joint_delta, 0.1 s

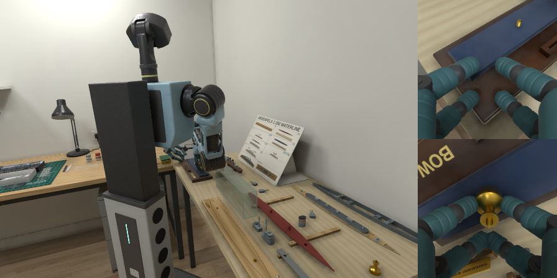R joints 15 -6 -44 95 0 -113 25, 377 -2 44, 4 -11 -99, 95 32 0, 17, tips 19 -15 131, 19 18 131, -19 5 127, -19 -5 127. L joints 15 42 -24 79 102 -69 2, 470 201 46, 12 -81 -57, -99 -15 0, 13, tips 19 15 131, 19 -15 131, -19 -16 131, -19 16 131. Torso joints 731. Base. Camera -670 -658 537, 83 48 -27, 49 -87 -6

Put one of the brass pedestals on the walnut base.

R506491506483523476838485t500529483i501455468m500469476r500531475 L501497498493498499497501t500500500i500500500m500502499r500497500 B500500500
